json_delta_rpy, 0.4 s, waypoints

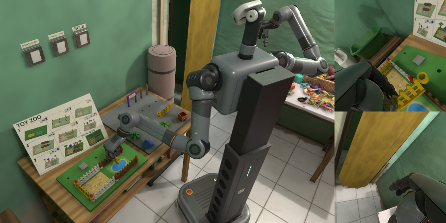R 359 -451 485, 0 -1 -100, 92 -39 0, 96, tips 17 -13 122, 29 106 123, 6 107 125, -18 107 121. L 182 617 137, 0 -1 -100, 20 -98 1, 0, tips 16 -39 124, 24 -55 125, 6 -54 124, -13 -42 57. Base. Camera -659 782 1107, 67 -38 -64, -47 -88 3

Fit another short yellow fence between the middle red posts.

{"right": {"position": {"x": 0.4, "y": -0.2, "z": 0.9}, "thumb": {"thumb_x": -0.1, "thumb_y": 0.0, "thumb_z": 0.0}}, "left": {"position": {"x": -34.1, "y": 38.3, "z": -10.0}, "rotation": {"roll": 0.2, "pitch": 0.6, "yaw": 9.2}, "thumb": {"thumb_x": 4.6, "thumb_y": -25.5, "thumb_z": -11.5}, "index": {"index_x": -1.0, "index_y": 15.8, "index_z": -6.9}, "middle": {"middle_x": 0.0, "middle_y": 11.0, "middle_z": -6.0}, "ring": {"ring_x": 0.2, "ring_y": 0.8, "ring_z": 0.4}}, "base": {"forward": 0.0, "left": 0.1, "turn_left": 0.0}}
